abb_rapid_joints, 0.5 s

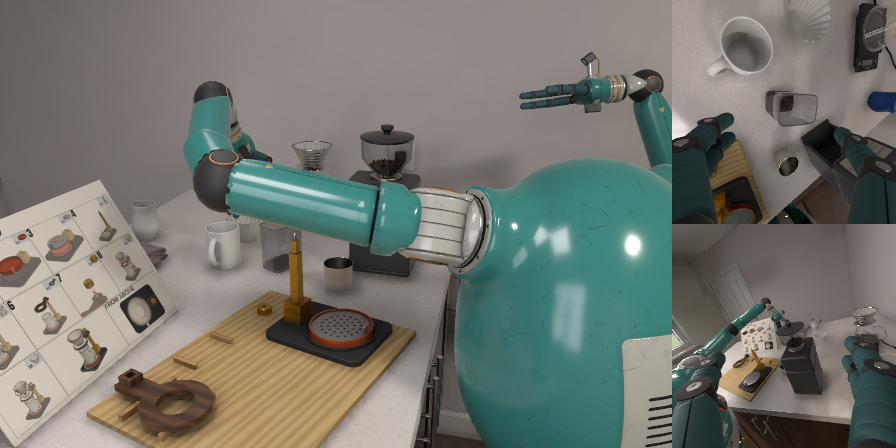R joints 47 52 23 114 -62 75 -89, 400 -195 392, 26 96 -7, 92 -27 -30, 126, tips 0 -75 146, 12 74 147, -12 74 147. L joints 80 85 -51 75 -69 87 -51, 531 418 198, 25 -32 -91, 40 -83 40, 110, tips 0 65 146, 12 -62 147, -12 -63 146. Torso joints 477. Base. Camera -678 617 579, 89 -29 -35, -31 -95 -1
T_ROB_R: MoveAbsJ [47.0,51.8,22.7,114.1,-62.3,75.3,-88.9], vmax, fine, tool0;
T_ROB_R: g_MoveTo 126.1;
T_ROB_R: Set_thumb [0.0,-74.9,145.6];
T_ROB_R: Set_index [11.5,73.6,146.7];
T_ROB_R: Set_middle [-11.5,73.6,146.7];
T_ROB_L: MoveAbsJ [79.7,85.4,-51.0,75.5,-69.5,87.3,-50.7], vmax, fine, tool0;
T_ROB_L: g_MoveTo 110.5;
T_ROB_L: Set_thumb [0.0,65.1,145.7];
T_ROB_L: Set_index [11.5,-62.3,146.8];
T_ROB_L: Set_middle [-11.5,-62.7,146.5];
Set_torso [477.0];
Set_base [0.0,0.0,0.0];

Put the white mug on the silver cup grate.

T_ROB_L: MoveAbsJ [63.3,94.8,-47.5,85.6,-75.0,59.3,-91.3], vmax, fine, tool0;
T_ROB_L: Set_thumb [0.0,64.1,145.8];
T_ROB_L: Set_index [11.5,-62.6,146.7];
T_ROB_L: Set_middle [-11.5,-62.7,146.2];
Set_base [0.1,-0.1,0.0];
